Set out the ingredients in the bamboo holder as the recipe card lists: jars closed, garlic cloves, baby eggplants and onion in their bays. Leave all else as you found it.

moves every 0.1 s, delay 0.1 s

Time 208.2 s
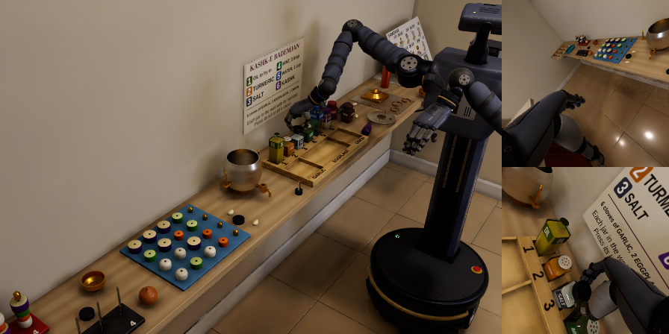C533 R554770753500599512400499509035t515521624i524570625m506572625r490543556l478542551e612684809 L636708612500600500585500552096t515512623i521394624m504394625r487393622l472396602e719704599

R499505500499500499500
R499505500
R500505500
R500505500e499505501
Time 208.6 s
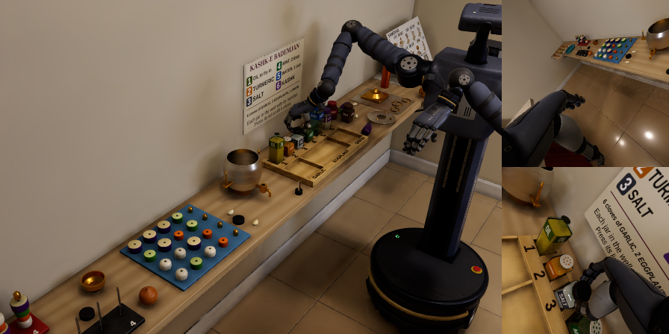C533 R554772753501599511400500509035t515521624i524570625m506572625r490543556l478542551e611684808 L636708612500600500585500552096t515512623i521394624m504394625r487393622l472396602e719704599

R500506500
R500504500
hold
hold
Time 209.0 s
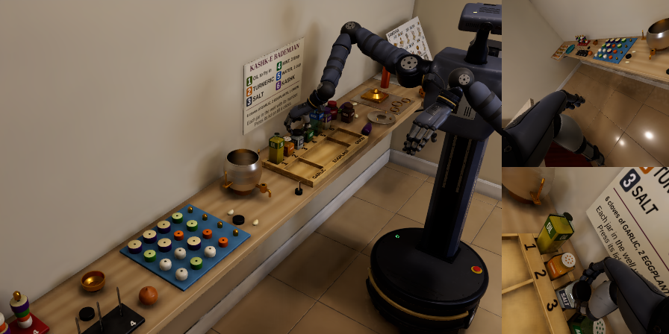C533 R554774753501599511400500509035t515521624i524570625m506572625r490543556l478542551e610686808 L636708612500600500585500552096t515512623i521394624m504394625r487393622l472396602e719704599

Rt501512498i499495499m500494499
Rt500503500i500498500m500498500
Rt500499500i500501500m500501500
Rt500498500i500502500m500502500
Rt500497500i500504500m500503500
